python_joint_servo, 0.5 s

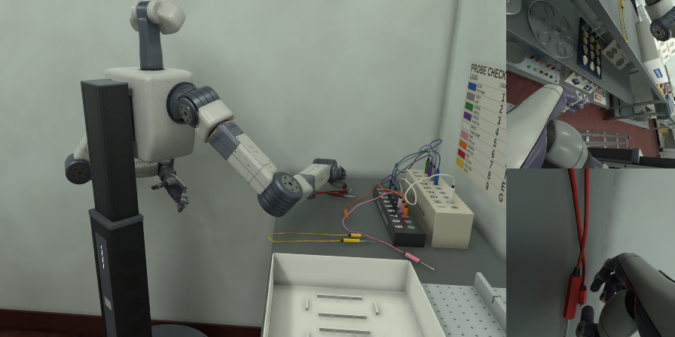R joints 14 50 -24 96 46 -27 -62, 631 -359 17, 74 -35 -57, 43 90 0, 11, tips 18 28 106, 18 65 108, 6 43 74, -10 41 66, -22 39 60. L joints -35 16 -11 125 79 -93 18, 99 27 14, -83 -56 -3, -51 73 46, 96, tips 15 12 123, 21 -106 124, 4 -106 125, -13 -107 122, -28 -104 102. Torso joints 770. Base. Camera -656 -1246 591, 64 70 -31, 74 -67 1
right.servo_j([0.249, 0.873, -0.415, 1.670, 0.810, -0.463, -1.074])
right.gripper.move(0.011)
right.move_thumb(0.018, 0.028, 0.106)
right.move_index(0.018, 0.065, 0.108)
right.move_middle(0.006, 0.043, 0.074)
right.move_ring(-0.010, 0.041, 0.066)
right.move_little(-0.022, 0.039, 0.060)
left.servo_j([-0.603, 0.282, -0.200, 2.178, 1.373, -1.618, 0.309])
left.gripper.move(0.096)
left.move_thumb(0.015, 0.012, 0.123)
left.move_index(0.021, -0.106, 0.124)
left.move_middle(0.004, -0.106, 0.125)
left.move_ring(-0.013, -0.107, 0.122)
left.move_little(-0.028, -0.104, 0.102)
torso.move(0.770)
base.move(0.000, 0.000, 0.000)

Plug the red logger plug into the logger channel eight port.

right.servo_j([0.246, 0.858, -0.438, 1.630, 0.811, -0.422, -1.094])
right.move_thumb(0.018, 0.029, 0.106)
right.move_middle(0.006, 0.044, 0.074)
right.move_ring(-0.010, 0.040, 0.066)
right.move_little(-0.021, 0.039, 0.060)
left.servo_j([-0.601, 0.281, -0.201, 2.177, 1.373, -1.619, 0.311])
